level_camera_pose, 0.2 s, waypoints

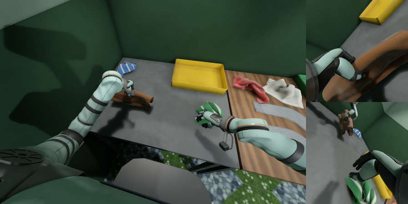R 217 490 226, -9 98 15, -50 -18 85, 18, tips 13 24 104, 18 55 105, 3 54 105. L -137 492 417, 1 100 -1, -23 -1 -97, 8, tips 12 -19 104, 19 -40 105, 2 -39 106. Base. Head 14 49. Camera 1381, -2 81 58, 100 3 0
R554623307491598515450482585018t500500500i500500500m500500500 L466623354501600499477499403008t500500500i500500500m500500500 B500500500 E500500

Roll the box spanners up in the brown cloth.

R554623306491598515450482585018 L460623358500600500479500402000t504473492i497515492m503508495 E499500
